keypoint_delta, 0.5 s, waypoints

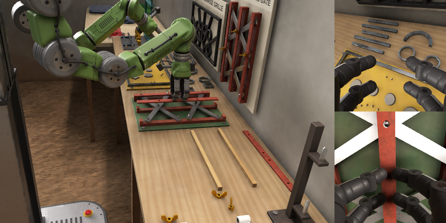R 68 533 1141, 0 100 0, -19 0 98, 5, tips 19 -11 145, 18 10 145, -18 10 146, -18 -13 146. L -23 407 1513, 47 64 60, 56 31 -77, 36, tips 18 26 147, 18 -26 147, -18 -26 147, -18 26 146. Base. Camera 1447, 2 46 89, 100 -5 0

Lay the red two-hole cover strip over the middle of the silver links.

R499514500500499504502499495t500521488i500469480m500467479r500535478 L500500500502501497497498503i500500500m500500500r500499500 B500500500
